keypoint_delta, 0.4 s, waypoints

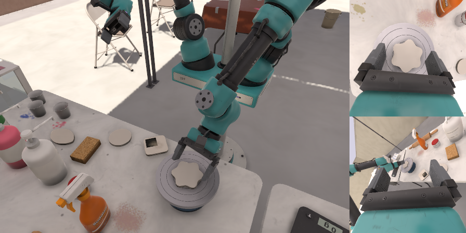R -236 301 825, -1 18 -98, -79 60 12, 94. L 35 531 378, -47 74 -48, -78 -10 62, 94. Camera 683, -2 67 75, 100 3 0

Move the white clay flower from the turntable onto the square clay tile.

L494515500499500502498500500
